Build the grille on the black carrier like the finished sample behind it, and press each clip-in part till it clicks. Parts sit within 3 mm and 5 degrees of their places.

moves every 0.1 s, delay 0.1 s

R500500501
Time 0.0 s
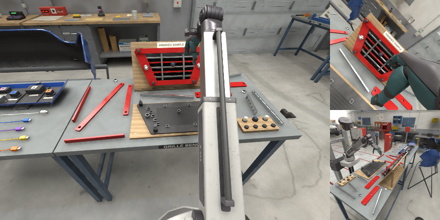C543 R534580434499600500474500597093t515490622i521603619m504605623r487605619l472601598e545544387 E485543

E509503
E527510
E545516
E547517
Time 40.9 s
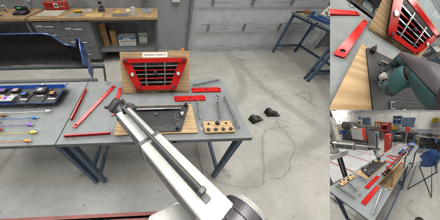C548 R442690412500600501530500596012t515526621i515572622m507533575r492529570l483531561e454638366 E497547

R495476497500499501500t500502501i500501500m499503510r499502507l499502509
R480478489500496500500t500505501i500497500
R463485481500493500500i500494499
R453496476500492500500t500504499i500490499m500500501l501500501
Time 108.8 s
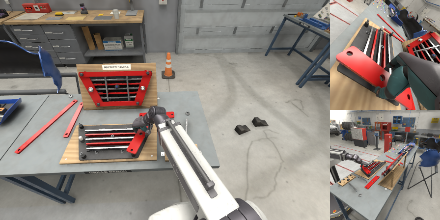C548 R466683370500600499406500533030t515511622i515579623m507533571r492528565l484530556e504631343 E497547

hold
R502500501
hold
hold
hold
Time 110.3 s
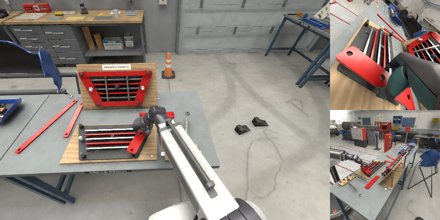C548 R466683371500600499406501533030t515511622i515579623m507533571r492528565l484530556e504631343 E497547

R500500501500499500500
hold
R500502501
R501503501
R500503501
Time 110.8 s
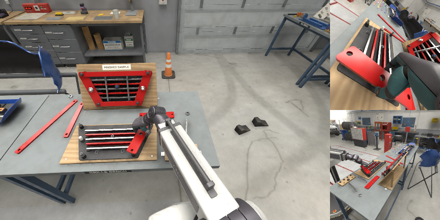C548 R466684371500600499405501532030t515511622i515579623m507533571r492528565l484530556e504631343 E497547

R500502501
R502501501
R503501500
R502501500
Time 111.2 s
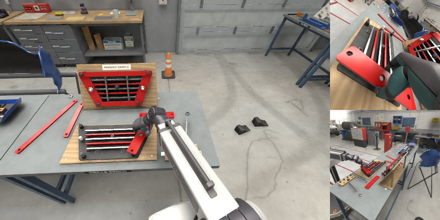C548 R466685371500600499405501532030t515511622i515579623m507533571r492528565l484530556e504632344 E497547

R500500501
hold
R501500501t499513498m500500499r500501498
R501500501
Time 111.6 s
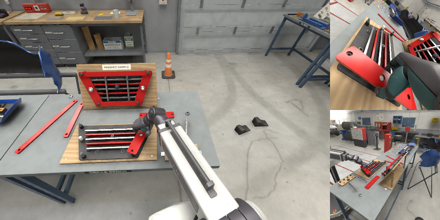C548 R466686371500600499405501532030t515511622i515579623m507533571r492528565l484530556e504632343 E497547

hold
hold
R501502501
R501504501
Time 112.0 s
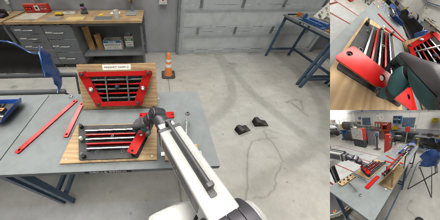C548 R466686371500600499405501532030t514511622i515579623m507533570r492529565l484530556e504633343 E497547

R501505501
R501505501
hold
hold
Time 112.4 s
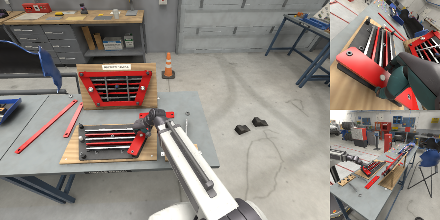C548 R466688371500600499405501532030t514511622i515579623m507533570r492529565l484530556e504634344 E497547

hold
R501501501
R501503501t500510498i501488499
R501504501t500503500i500496500r500500499
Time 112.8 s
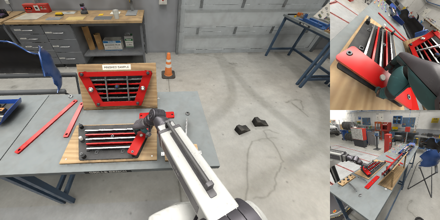C548 R466689371500600499405501532030t514511622i515579623m507533570r492529565l484530556e504635344 E497547

R501504501t500499500i500501500r500500501l500500499
Rr499500500l500500499
Rt500499500r500500499l500500501
Rt500499500i500501500r500500499l500500501
Rt500497500i500503500
Rt500494499i500507499m500501505r500500503l500500502
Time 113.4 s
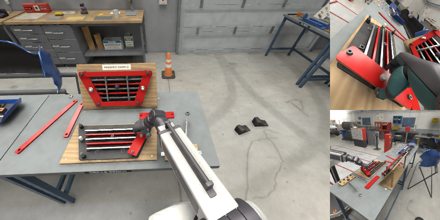C548 R466690371500600499405501532033t515509623i515581623m507533570r492529565l483530556e504636344 E497547

Rt500496499i500507499m500502509r500501507l500500509
Rm500502509r500501505l500500507
R501498501m500502508r500501503l499501509
R503486501t500501500m500502507r499501503
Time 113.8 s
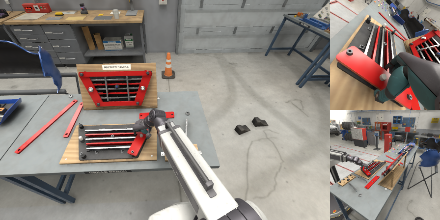C548 R466690371500600499405501532042t515504622i515589622m507534578r492529571l483530562e504636344 E497547

R508475502i500498500m499502507r499502506l500502507
R526477506500498500500t500504501i500495501l500502505
R545485510500497500500t500507501i500492501
R555495512499496500500t500510500i500490500
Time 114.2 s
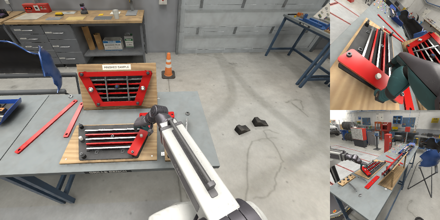C548 R471682372500600500405501531041t515506622i515587622m506536586r491531577l482532570e508630344 E497547

R559503513499496500500i500489500
R560506514500496500500t500506500i500490500
R560507514500496499500t500505500i500490500
R560507513500496499500t501506500i500496500
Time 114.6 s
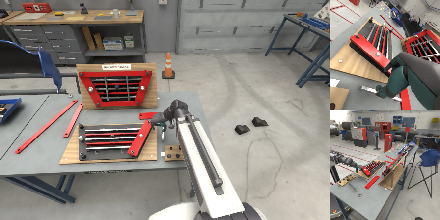C548 R495681377499600500403499525024t515516622i515574623m506536587r491532578l481532570e528629349 E497547

R559507513500496499500t500507500i500495500
R559507513500496499500t500507500
R557507513500496499500t500504500
R550507511500496499500t500505500
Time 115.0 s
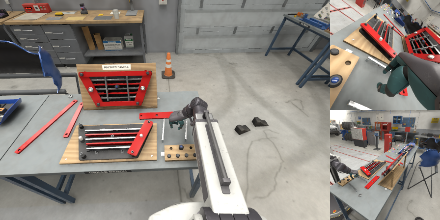C548 R521684382499600500402499519013t515523622i515567623m506537587r491532578l481532570e548632356 E497547

R541508509t500503499i500496500m500500499l501500500
R526513507500498499500t501508498i501492499m501499497r500499497l501500498
R512516504t500502500i500501500m501500500r500499500l501500500
R504511502m500500501
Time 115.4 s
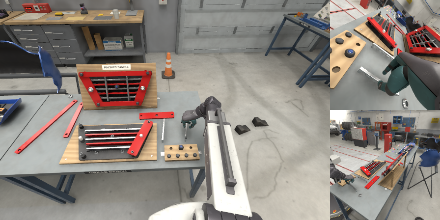C548 R538688386499600501401499515005t515529621i516562622m506536586r491532578l482532570e562635361 E497547

Rr500500501
hold
hold
hold
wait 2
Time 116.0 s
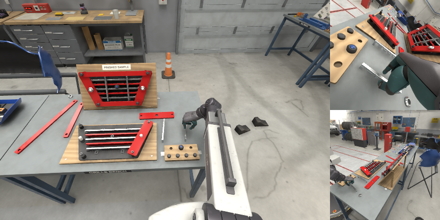C548 R539691386500600501401500515007t515529622i515566623m506536587r491531578l482532570e563637361 E497547

R500500500
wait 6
R498507501499500500500
R496513501t500503500i500498500
R497514501t500506500i501495499
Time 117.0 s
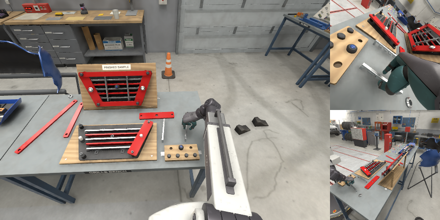C548 R538693386500600500401500515007t515529622i515566623m506536587r491531578l482532570e563638362 E497547

R499512501t500506500
R500507501t500505500i500498500
Rt500504500i500503501
Rt500505500i500502501
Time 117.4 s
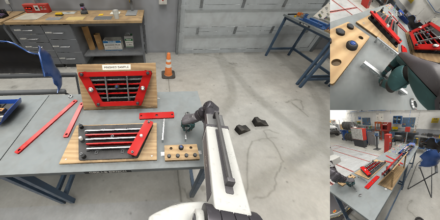C548 R537697386500600500401500515000t515536622i516562622m506536587r491531578l482532570e562642362 E497547

Rt500505500i500498500
Rt499505499i500496499
Rt499505499i500495499
Rt500504498i500497499r500500499
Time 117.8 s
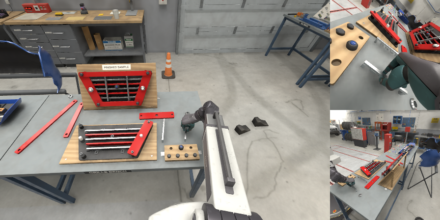C548 R537697386500600500401500515000t515539623i516562622m506537587r491531578l482532570e562642362 E497547

Rt501509496i501494498m500499497r500499497l501500499
Rt502513494i502489497m500498496r500499496l501499496
Rm500498496r500499496l502499496
R500498500m501498496r500499496l502499496
